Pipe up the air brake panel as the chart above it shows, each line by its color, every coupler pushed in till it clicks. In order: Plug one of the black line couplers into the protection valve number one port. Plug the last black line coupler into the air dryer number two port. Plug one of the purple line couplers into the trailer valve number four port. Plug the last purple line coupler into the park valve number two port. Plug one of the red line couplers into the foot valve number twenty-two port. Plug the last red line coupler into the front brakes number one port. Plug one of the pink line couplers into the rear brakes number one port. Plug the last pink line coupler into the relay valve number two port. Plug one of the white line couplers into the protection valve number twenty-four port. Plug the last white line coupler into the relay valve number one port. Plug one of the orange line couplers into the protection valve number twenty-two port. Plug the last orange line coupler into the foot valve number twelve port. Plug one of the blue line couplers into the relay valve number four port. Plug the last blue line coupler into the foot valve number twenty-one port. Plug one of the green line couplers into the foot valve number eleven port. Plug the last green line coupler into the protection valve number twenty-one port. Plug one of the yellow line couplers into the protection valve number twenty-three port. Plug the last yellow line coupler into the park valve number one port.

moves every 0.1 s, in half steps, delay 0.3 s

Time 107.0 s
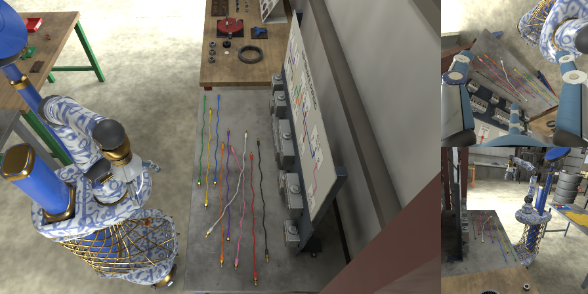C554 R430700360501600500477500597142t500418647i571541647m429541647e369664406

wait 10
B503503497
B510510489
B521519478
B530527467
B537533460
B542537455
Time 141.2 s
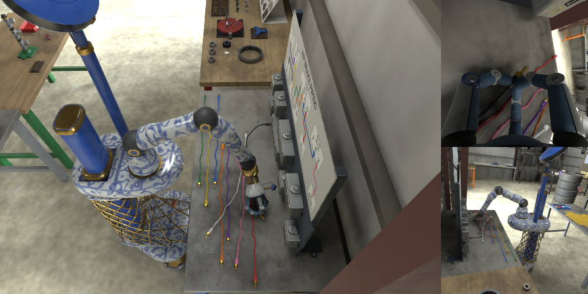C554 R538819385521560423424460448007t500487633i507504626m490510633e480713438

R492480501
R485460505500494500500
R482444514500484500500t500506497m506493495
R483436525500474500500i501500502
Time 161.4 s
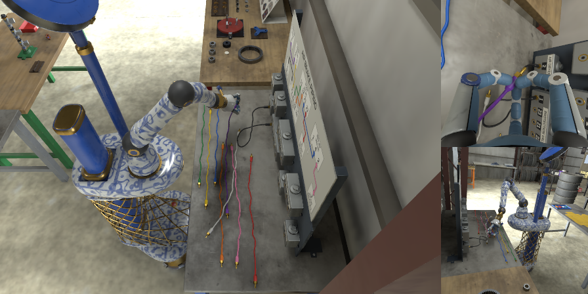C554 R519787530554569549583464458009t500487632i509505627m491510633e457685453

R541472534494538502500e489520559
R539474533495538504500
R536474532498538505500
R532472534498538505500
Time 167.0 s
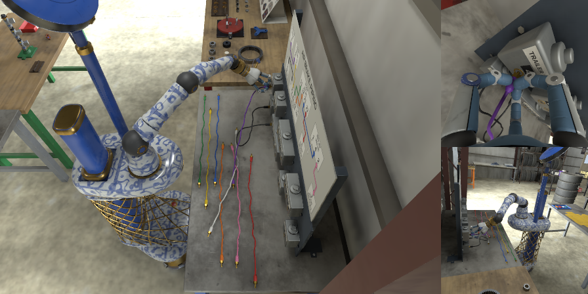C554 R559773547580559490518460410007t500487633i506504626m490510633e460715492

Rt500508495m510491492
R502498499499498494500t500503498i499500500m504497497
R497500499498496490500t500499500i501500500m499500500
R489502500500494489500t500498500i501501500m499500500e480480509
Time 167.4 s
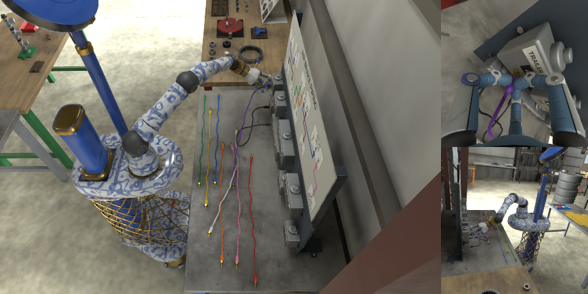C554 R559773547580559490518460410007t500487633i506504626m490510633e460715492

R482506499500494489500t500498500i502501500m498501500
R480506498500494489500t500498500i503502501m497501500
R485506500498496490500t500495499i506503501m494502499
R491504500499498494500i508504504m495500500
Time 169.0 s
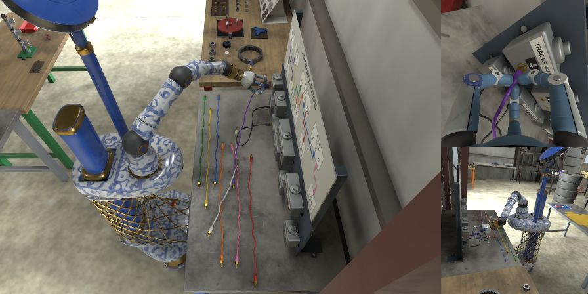C554 R555774547588548494518456412009t500490634i512508634m489507634e453709494

Rt500506496i490494494m509495494
Rt500504497i493496496m506497496
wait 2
R502500499
R504498500
R506496499
R510494498
R514496498t500506497i492495495m508496495
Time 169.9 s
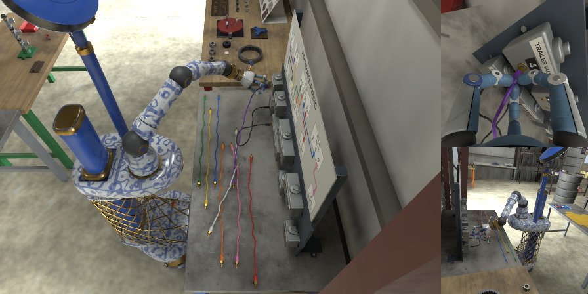C554 R555774547588548494518456412009t500489633i512507633m489506633e454709494

R519496498
R521498498t500507496i491495494m510495494
R521500498
R523500497t500508495i492495495m512495493
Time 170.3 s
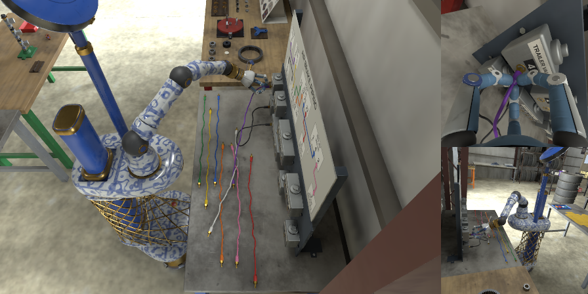C554 R556773547587548494518456412009t500488633i510506632m488505633e454710493

R526502495t500509494i491494495m513495492
R521502498i491494494m514494491
R514500498
R506502498t500511493i490494494m516493490
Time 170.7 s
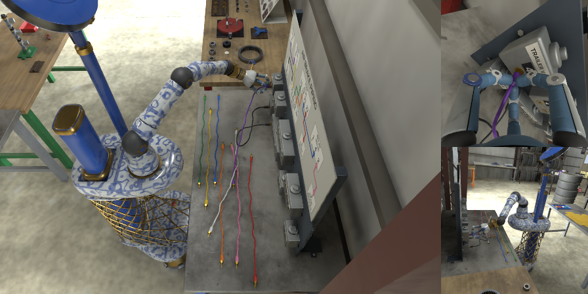C554 R557773547587548494518456412009t500488633i508506631m487505633e455711493

R497502497i489493493
R496502495t500512492i489493492m517493489
R498502496i487493491m517492488
Rt500513491i487492490m518492487
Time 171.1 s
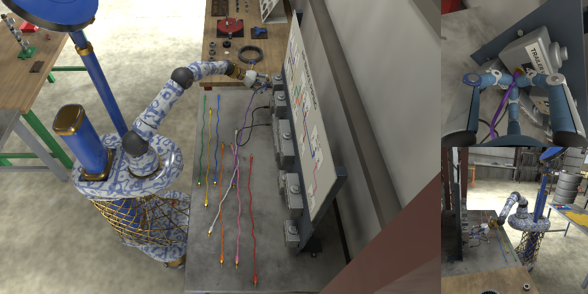C554 R557773547588548494518456412008t500488634i509505632m488505634e455710493

Rt500513490i486492489m518491486
Rt500514490m519491485
Rt500514489i485491488m519491484
Ri484491487m520490483
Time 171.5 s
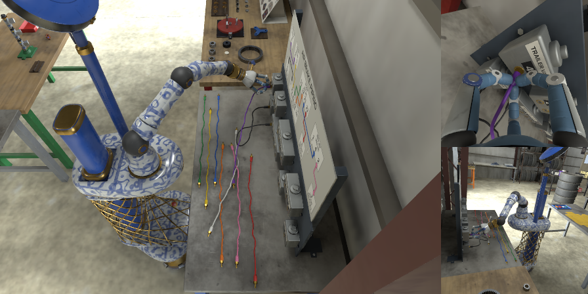C554 R557773547588548494518456412008t500488634i509505631m488505634e455710493

Rt500515488
Rt500516488i483490486m521490482
Rt500516487i482490485m522489481
hold
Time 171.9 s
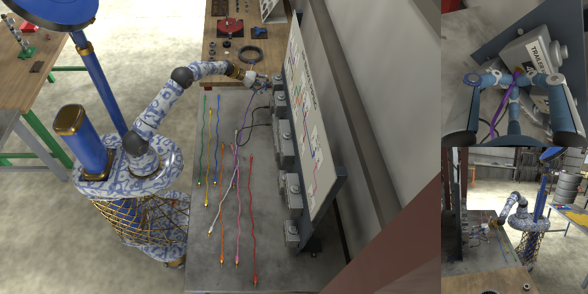C554 R557773547588548494518456412008t500488634i509505631m488505634e455710493

R504500498t500517487i481489484m523488480
R506500499t500518486i481489483m523488479
R511500500t500518485i480489482m524488478
R513500499
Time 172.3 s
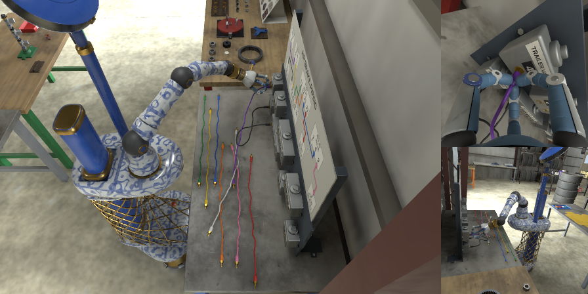C554 R557773547588548494518456412008t500488634i509505631m488505634e455710493

R514498498t500519484i479488481m525487476
R516498497
R514500498i479487480m526487475
R513500499t500520483i478487480m527487474
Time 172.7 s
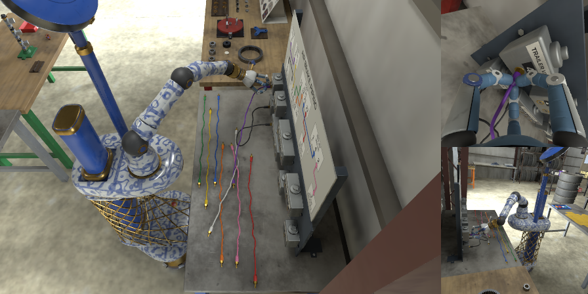C554 R557773547587548494518456412008t500488634i509505631m487505634e455711493

R507500497
R503502497t500521482i478487479m528486473
R503502497t500522481i477487478m528486472
Rm529486471
Rt500522480i476486477m529485470
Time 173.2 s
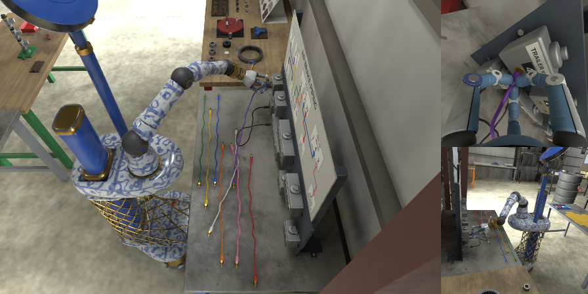C554 R557773547587548494518456412008t500488634i508505630m487505634e455710493

hold
Rt500523479i476486476m530485468
R504500498
hold
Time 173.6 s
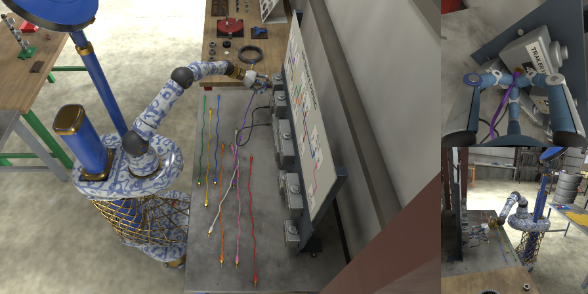C554 R557773547588548494518456412008t500488634i508505630m488505634e455710493

hold
Rt500522480i477487478m529486470
Rt500513488i487492489m519491482
Rt500498497i502501500m503500494
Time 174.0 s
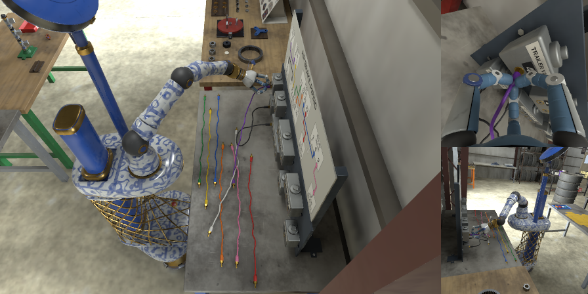C554 R557773547587548494518456412007t500488634i508505629m488505634e455710493

Rt500491500i510506503m494506498
Rt500490500i512507504m493507499
Rt500491500m493506501
Rt500498499i504502502m497502501
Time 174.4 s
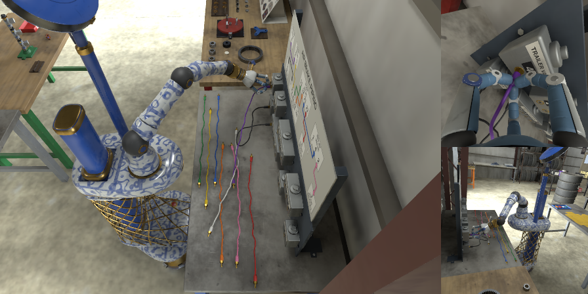C554 R557773547587548494518456412009t500486633i508504628m487505632e455711493

hold
R494496501
R480486500i499500500
R466476502
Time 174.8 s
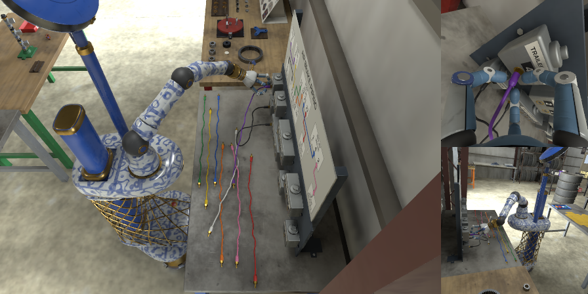C554 R558773547587548494518456412029t500477633i519511633m481511632e455711493

R455466502
R448464492499504503500
R444474467500516504500
R448490440500528509500
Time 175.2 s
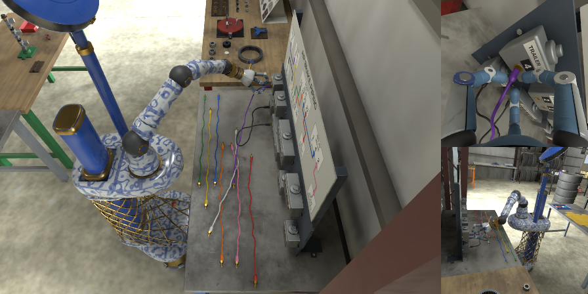C554 R552770547588548494518457412028t500478632i518511633m481511633e451705492

R460512419501536513500
R470528406502542514500
R473536403505544515500
R471536404505546515500
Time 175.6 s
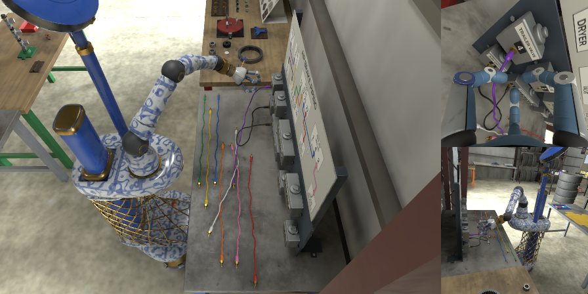C554 R541766539584552483508458410028t500478633i518511633m481511633e447697489

R472534401506546515500e509494485
R472536401506544515500e510492483
R473536403508544514500e515492478
R474534400507544512500
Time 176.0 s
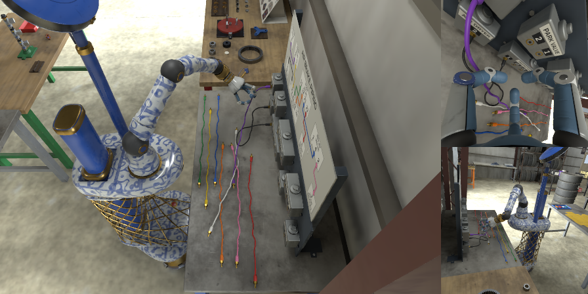C554 R533775515567562459481462410027t500478632i518511633m481511633e448695485

R474534400509544511500
R472536401511544510500
R472536401511544510500
R472534401513544510500
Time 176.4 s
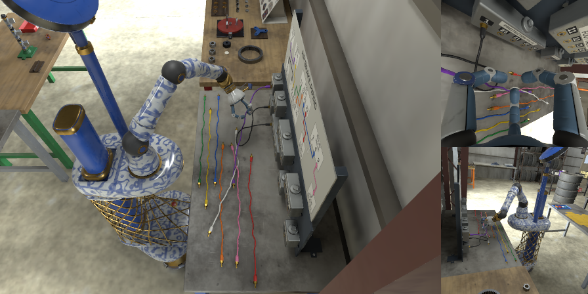C554 R527782494547570446457465417027t500478632i518511633m481511633e451692479

R474534400514544507500
R474534400514544507500
R473534403514542507500
R472534401513542505500e515494459
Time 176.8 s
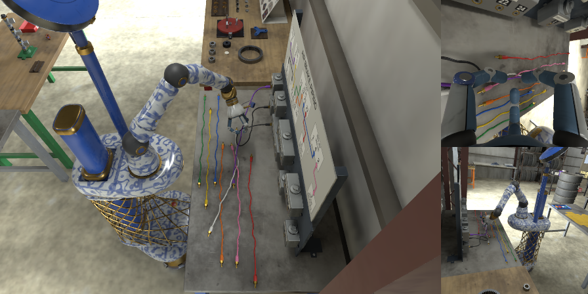C554 R520789475528577442437469429027t500478632i518511633m481511633e455690471

R472536401514542503500e515494459
R473534403514542503500e516496452
R472534401515542500500e516496447
R472534401515542500500
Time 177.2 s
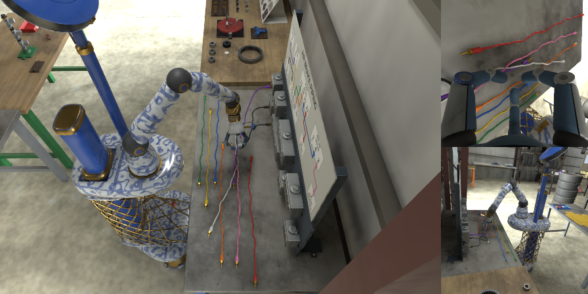C554 R514797454507583445419473448027t500478632i518511633m481511633e458688462

R470534402514542498500
R473534407514540496500e516504427
R477536418512534497500e518508422
R481538436510526498500e518514436
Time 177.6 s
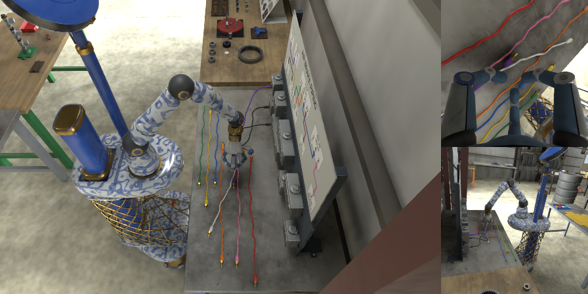C554 R507805433491589455406477473027t500478632i518511633m481511633e461688450

R489538465506514498500e519516463
R495530489e517516488
R499516498500502500500
hold
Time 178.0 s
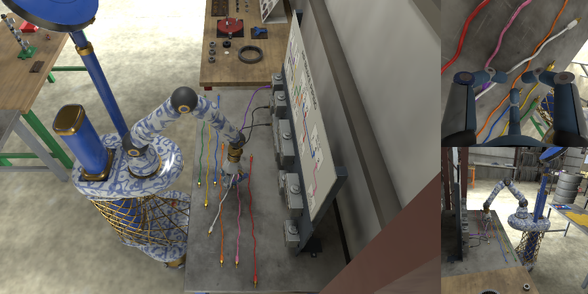C554 R502814417484592465402481494027t500478632i518511633m481511633e465691437

hold
hold
R495510493
R490524487500498500500
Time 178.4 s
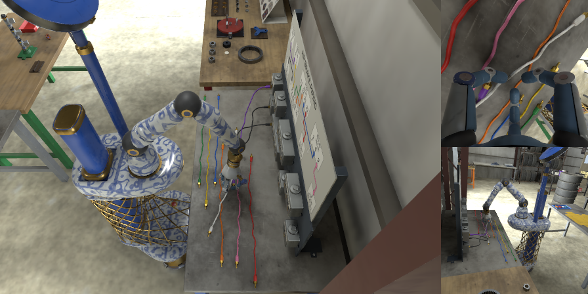C554 R502817417484592466402481495027t500478632i518511633m481511633e466692436

R487532484
R487534486
R492528491
R496522495t500503500i497498500m502498500
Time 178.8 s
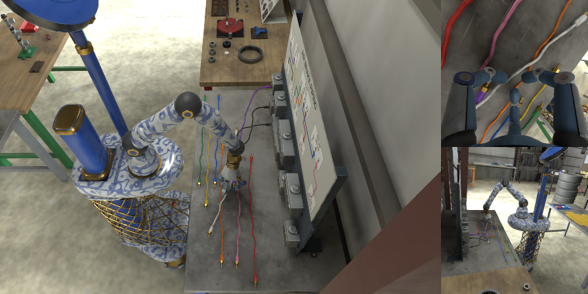C554 R500821415484592466402481494027t500478632i518511633m481511633e468694436

R500512500t500505500i495497500m504497500
R501510497
R500512496t500504500i495497499m503497501
R500514496t500503500i495497499m498499500
